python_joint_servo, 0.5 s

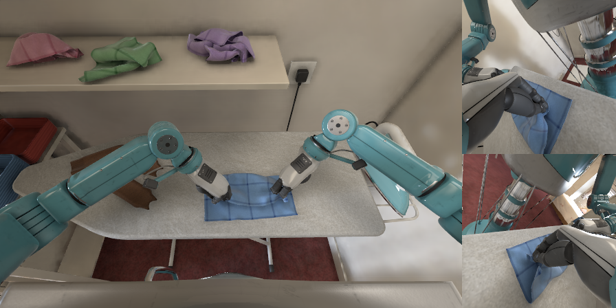R joints 40 39 -50 98 87 -86 -79, 361 -157 932, 3 1 -100, -53 85 -1, 0, tips 15 54 122, 21 60 124, 3 61 125. L joints 39 27 -56 104 74 -78 -55, 337 43 931, 3 -1 -100, 37 93 0, 0, tips 12 -44 124, 21 -46 124, 5 -53 125. Torso joints 410. Base. Head 0 54. Camera 110 0 1457, 58 0 -81, 0 -100 0
right.servo_j([0.703, 0.684, -0.881, 1.716, 1.527, -1.497, -1.375])
right.gripper.move(0.000)
right.move_thumb(0.015, 0.054, 0.122)
right.move_index(0.021, 0.060, 0.124)
right.move_middle(0.003, 0.061, 0.125)
left.servo_j([0.679, 0.477, -0.974, 1.815, 1.289, -1.362, -0.963])
left.gripper.move(0.000)
left.move_thumb(0.012, -0.044, 0.124)
left.move_index(0.021, -0.046, 0.124)
left.move_middle(0.005, -0.053, 0.125)
torso.move(0.410)
base.move(0.000, 0.000, 0.000)
head.move(-0.001, 0.950)

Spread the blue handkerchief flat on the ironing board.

right.servo_j([0.691, 0.652, -0.940, 1.650, 1.518, -1.545, -1.542])
right.move_thumb(0.019, 0.076, 0.110)
right.move_index(0.020, 0.045, 0.118)
right.move_middle(0.004, 0.052, 0.121)
left.servo_j([0.654, 0.458, -1.027, 1.763, 1.306, -1.373, -1.088])
left.move_thumb(0.019, -0.075, 0.108)
left.move_index(0.018, -0.028, 0.115)
left.move_middle(0.005, -0.042, 0.120)
